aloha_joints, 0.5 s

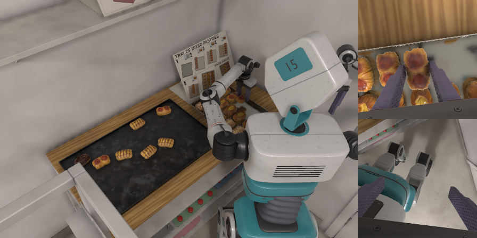R joints 148 52 -103 120 -32 97 -118, 240 -170 314, -14 13 -98, 15 -98 -16, 128. L joints 80 9 -69 56 -108 90 -5, 612 43 64, 11 -13 -98, -76 -65 0, 47. Torso joints 315. Base. Camera -651 423 1183, 70 -1 -72, -1 -100 0
[1.398, 0.151, -1.209, 0.977, -1.887, 1.571, -0.095, 0.37, 2.591, 0.903, -1.791, 2.098, -0.550, 1.695, -2.060, 1.00, 0.315, 0.000, 0.000, 0.000]

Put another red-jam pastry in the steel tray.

[1.346, 0.150, -1.231, 0.962, -1.906, 1.508, -0.117, 0.36, 2.591, 0.904, -1.791, 2.099, -0.549, 1.695, -2.059, 1.00, 0.315, 0.000, 0.000, 0.000]
